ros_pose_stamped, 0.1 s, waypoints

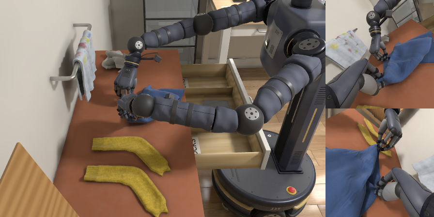R 697 101 767, 5 2 -100, 35 94 3, 1, tips 15 36 125, 21 52 126, 6 52 126, -12 47 121, -28 49 109. L 668 250 807, 11 -24 -96, -41 87 -26, 0, tips 15 -35 124, 22 -49 125, 3 -47 126, -13 -47 122, -28 -49 110. Base. Camera 573 1121 1550, -1 -77 -63, -100 1 0
right_pose: {position: {x: 0.6967, y: 0.1015, z: 0.7670}, orientation: {x: 0.177, y: 0.984, z: 0.013, w: 0.025}}
right_gripper: {position: 0.0005}
right_thumb: {thumb_x: 0.0153, thumb_y: 0.0364, thumb_z: 0.1254}
right_index: {index_x: 0.0215, index_y: 0.0517, index_z: 0.1261}
right_middle: {middle_x: 0.0056, middle_y: 0.0521, middle_z: 0.1260}
right_ring: {ring_x: -0.0123, ring_y: 0.0472, ring_z: 0.1214}
right_little: {little_x: -0.0280, little_y: 0.0488, little_z: 0.1090}
left_pose: {position: {x: 0.6680, y: 0.2500, z: 0.8075}, orientation: {x: -0.213, y: 0.968, z: -0.131, w: 0.026}}
left_gripper: {position: 0.0000}
left_thumb: {thumb_x: 0.0150, thumb_y: -0.0352, thumb_z: 0.1236}
left_index: {index_x: 0.0220, index_y: -0.0487, index_z: 0.1251}
left_middle: {middle_x: 0.0035, middle_y: -0.0472, middle_z: 0.1256}
left_ring: {ring_x: -0.0128, ring_y: -0.0467, ring_z: 0.1217}
left_little: {little_x: -0.0280, little_y: -0.0488, little_z: 0.1097}
base: {forward: 0.0000, left: 0.0000, turn_left: 0.000}

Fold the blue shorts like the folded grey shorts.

right_pose: {position: {x: 0.6964, y: 0.1012, z: 0.7631}, orientation: {x: 0.177, y: 0.984, z: 0.012, w: 0.024}}
right_gripper: {position: 0.0000}
right_thumb: {thumb_x: 0.0207, thumb_y: 0.0821, thumb_z: 0.0994}
right_index: {index_x: 0.0181, index_y: 0.0257, index_z: 0.1131}
right_middle: {middle_x: 0.0048, middle_y: 0.0386, middle_z: 0.1186}
right_ring: {ring_x: -0.0122, ring_y: 0.0472, ring_z: 0.1212}
right_little: {little_x: -0.0279, little_y: 0.0491, little_z: 0.1090}
left_pose: {position: {x: 0.6686, y: 0.2503, z: 0.8075}, orientation: {x: -0.213, y: 0.968, z: -0.131, w: 0.026}}
left_thumb: {thumb_x: 0.0206, thumb_y: -0.0746, thumb_z: 0.1025}
left_index: {index_x: 0.0174, index_y: -0.0252, index_z: 0.1120}
left_middle: {middle_x: 0.0057, middle_y: -0.0359, middle_z: 0.1188}
left_ring: {ring_x: -0.0128, ring_y: -0.0474, ring_z: 0.1217}
base: {forward: 0.0001, left: 0.0000, turn_left: -0.001}
